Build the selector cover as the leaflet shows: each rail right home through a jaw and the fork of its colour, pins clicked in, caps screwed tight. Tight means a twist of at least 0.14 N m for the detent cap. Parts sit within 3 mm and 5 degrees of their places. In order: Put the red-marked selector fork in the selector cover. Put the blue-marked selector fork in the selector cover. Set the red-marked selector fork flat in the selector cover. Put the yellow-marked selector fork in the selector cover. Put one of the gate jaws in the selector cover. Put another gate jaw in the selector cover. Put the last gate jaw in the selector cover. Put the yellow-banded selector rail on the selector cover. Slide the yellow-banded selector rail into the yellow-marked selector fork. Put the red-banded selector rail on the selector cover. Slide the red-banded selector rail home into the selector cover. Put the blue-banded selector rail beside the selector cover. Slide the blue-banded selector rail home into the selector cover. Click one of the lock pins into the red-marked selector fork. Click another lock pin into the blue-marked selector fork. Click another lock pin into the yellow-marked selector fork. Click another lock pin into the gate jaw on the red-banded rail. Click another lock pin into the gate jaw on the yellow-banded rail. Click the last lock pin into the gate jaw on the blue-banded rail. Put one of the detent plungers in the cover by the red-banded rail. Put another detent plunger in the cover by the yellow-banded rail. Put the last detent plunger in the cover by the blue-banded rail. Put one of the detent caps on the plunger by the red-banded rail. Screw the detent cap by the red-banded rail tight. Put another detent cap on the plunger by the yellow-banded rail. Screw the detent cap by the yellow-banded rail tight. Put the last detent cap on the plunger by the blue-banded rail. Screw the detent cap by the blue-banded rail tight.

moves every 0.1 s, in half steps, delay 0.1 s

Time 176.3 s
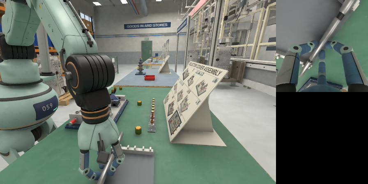C517 R479572316501600500401501514020t500479647i514508646m486508646e427454358

Rt500523486i478486483m521487484
Rt500522488i483488487
Rt500523488i484488488m516488489
hold
Rm516488488
hold
R500496500
R500488500
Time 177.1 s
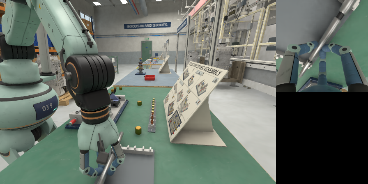C517 R479572316500600500401500514008t500480646i506505641m495505641e427454358

R498474502
R492460504
R467460517t500523487
R443466532
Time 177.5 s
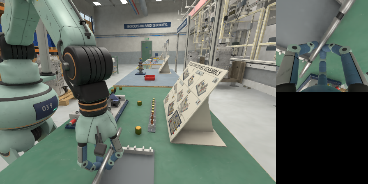C517 R476566317501600500401500514008t500481646i506506641m495506641e424448360

R429486540500498502500
R427504540
R437512534
R449510526500500502500
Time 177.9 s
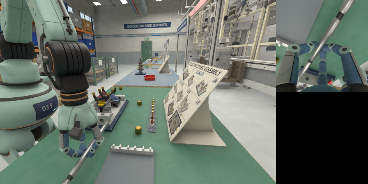C517 R461566325500600500401500513008t500481646i506506641m495506641e419438363

R461506521
R476502513
R488500508
hold
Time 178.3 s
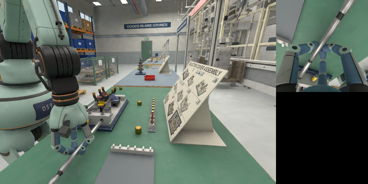C517 R455567328499600500401499513008t500481646i506506641m495506641e417436364

hold
hold
R500498502
R498498506498502500500
R498498510
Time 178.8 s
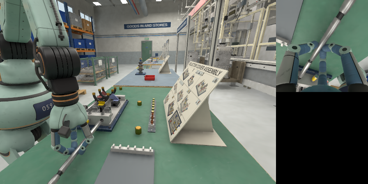C517 R455568329499600499401499513008t500481646i506506641m495506641e417436364

R498496512
R500496510498502500500
R500496510
R502496510500500500500
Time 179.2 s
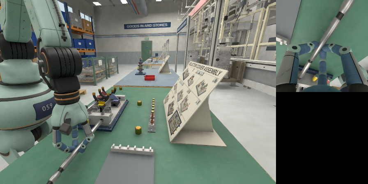C517 R454568331499600498401499515008t500481646i506506641m495506641e417435366

R502496512
R502498510
R502498510
R502496510
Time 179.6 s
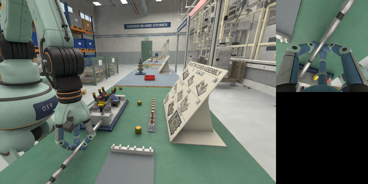C517 R455568333499600499401499514008t500481646i506506641m495506641e418434367

R502496510
R500496510
R500498512
hold
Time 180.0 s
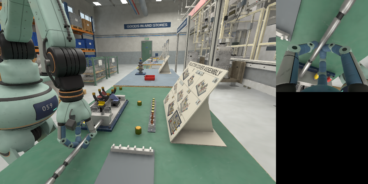C517 R455568336499600498401499514008t500481646i506506641m495506641e418434368

R502498504
hold
R500496500
hold
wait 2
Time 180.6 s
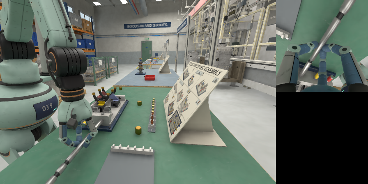C517 R455568336499600499401499514008t500481646i506506641m495506641e418434368

R498496502
hold
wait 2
R503498520
R507498542
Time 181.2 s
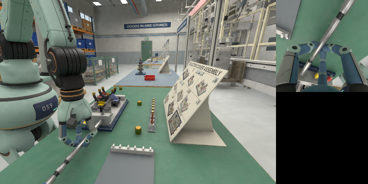C517 R455568337499600499401499514008t500481646i506506641m495506641e418433369

R508496558
R508496566
R508496564
R508498558
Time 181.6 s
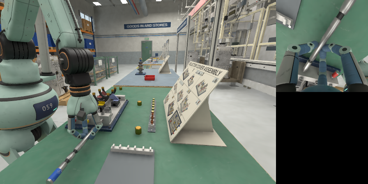C517 R457568349499600498401499514008t500481646i506506641m495506641e420431376

R506496548
R505496534
R501496518
hold
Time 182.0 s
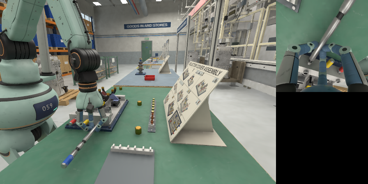C517 R458568359499600498401499514008t500481646i506506641m495506641e421430380

hold
R500498500t500523488
Rt500516492i491492493m509492493
Rt500503497i505500501m495500501
Rt500494500i516506505m484506505
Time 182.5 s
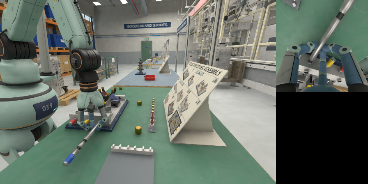C517 R458568359499600499401499514008t500481646i506506641m494506641e422430380

Rt500493501i516506505m484506505
Rt500493502i513506504m486506504
Rt500497501i506503501m494503501
Ri502501500
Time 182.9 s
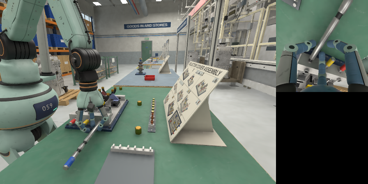C517 R458568359499600498401499514035t500474647i522513647m478513646e421430380

R500498498
R498482490500496500500t500501500
R499468478500490500500
R496470446500480500500m501500500
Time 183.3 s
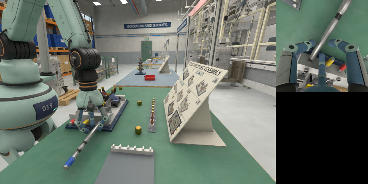C517 R458565357499600498401499512037t500474647i523513646m477513646e419428380

R491478414502468500500
R488488392502460500500
R488496380502456500500
R490502388502458500500
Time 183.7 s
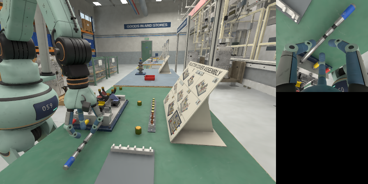C517 R456561338500600500401499487036t500474647i523513646m478513646e415430369

R491506404500464500500
R492522434498474500500
R495540460498484500500
R499540482500492498500
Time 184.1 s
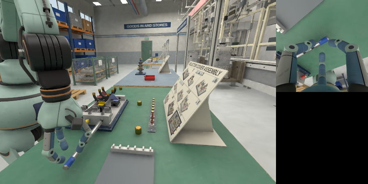C517 R454564320499600500407500464036t500474647i523513646m478513646e415438360

R500530494
R500514500
hold
hold
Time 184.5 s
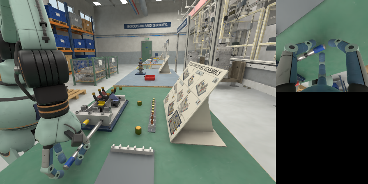C517 R454570318500600501407500462036t500474647i523513646m478513646e416440358

hold
R500504500498500502500t500506500i495497500m504497500
Rt500511500i490494500m509494500
R500504500t500504500i497498500m502498500
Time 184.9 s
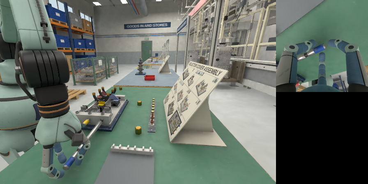C517 R454570318499600500407499462030t500478647i520512647m480512646e417440358

Rt500507497i491495496m509495496
R500500500t500503500i496498500m504498500
R500498502m502499501
R503492516t500504498i495497498m505497498
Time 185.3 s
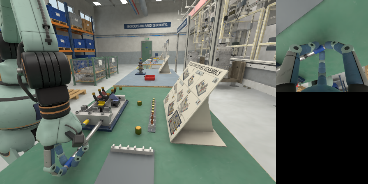C517 R454570318499600500407499462017t500484647i514508646m485509646e417440358

R505488534t500513492i483490489m516490489
R506488550t500517489i475486481m521486484
R508492556t500510495i484491490m512491492
R508498556t500512493i483490488m515488489
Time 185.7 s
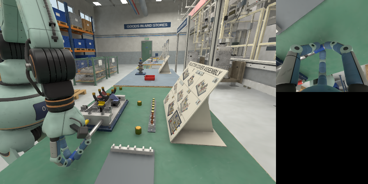C517 R455568326499600500407499462010t500487644i510506644m489508644e418436363

R508500556t500513493i482489487m516487488
R506500556t500514493m517486488
R508500556t500515492i480488485m518485486
R508500558t500516491i478488484m519484485
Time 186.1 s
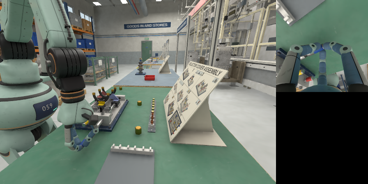C517 R457568338500600499407499462009t500487644i510506644m490508644e419433370

R506502558t500517490i478487483m520483484
R506502556
R506504558
R506504558
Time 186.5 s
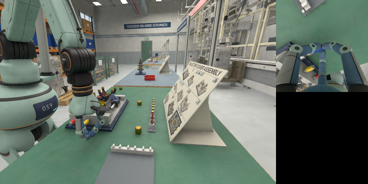C517 R459568350499600499407499462009t500488644i510506644m490508644e421431376

R506504556
R506504554
R506504552
R505504540i478488483m519482484
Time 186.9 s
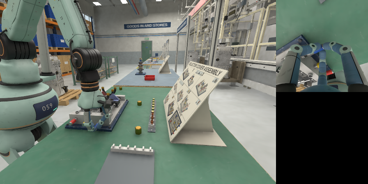C517 R460567361500600499407499462009t500488644i510506644m490508644e422430382

R503506528
hold
R500504510m521485483
R500504510500500500500
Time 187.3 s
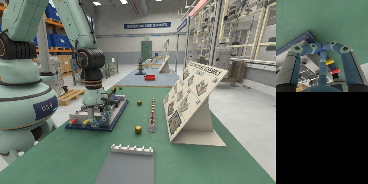C517 R461567365500600499407499462009t500488643i510507644m490509644e423429384

hold
hold
R500500502500500500500i477485482m520483484
hold
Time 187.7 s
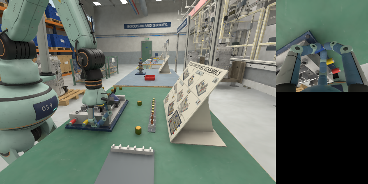C517 R461567365500600499407500463009t500489643i511507644m490510644e422429384

hold
hold
R500500502
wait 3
Rt500515491i478487483m520485484
Rt500508496i489493493m510492493
Rt500499500i500500501m500500501
Rt500498500i502501500m498501500
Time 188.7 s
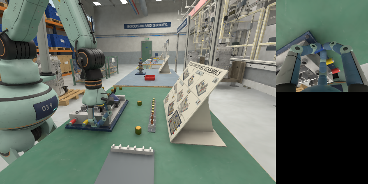C517 R461567365500600499407500462010t500488643i511507644m490510644e422429384

Rt500496500i503502500m496502500
R500502500t500496500i503501499
Rm497501500
Rt500499500
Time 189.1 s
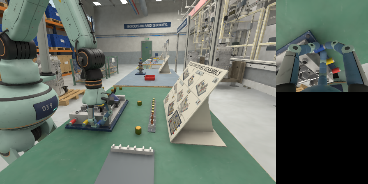C517 R461567366500600499407500462018t500484644i515509645m487512644e422429384

Rt500497501i503502501m497500501
R500490502t500495502i504502502m495500502
R500472506t500495502i504502502m495500502
R507450516500496500500t500496502m496500502
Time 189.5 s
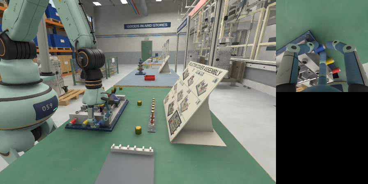C517 R461566366500600499407500462025t500480645i518511646m483512645e421427385

R519432529500490500500i502501500
R540438551500482502500
R563462580502472502500t500499500m499500500
R579486597502464502500
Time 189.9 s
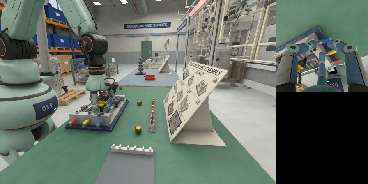C517 R467553374500600499412499453031t500477647i520512646m480512647e418422393

R585502603500462500500
R583510605500462500500
R583512605502462500500
R581512605502464500500
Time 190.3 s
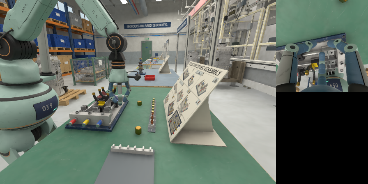C517 R484554397499600499428498430031t500476646i520512646m479512647e427429404

R581512603502464498500
R583512605502462498500
R581510601502462500500
R581510601502464500500
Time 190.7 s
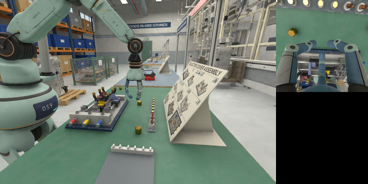C517 R502556420499600499450499413032t500476646i520512646m479512647e436441415

R577512597502466498500
R571512590502466498500
R563512578500470498500
R552516564500476498500
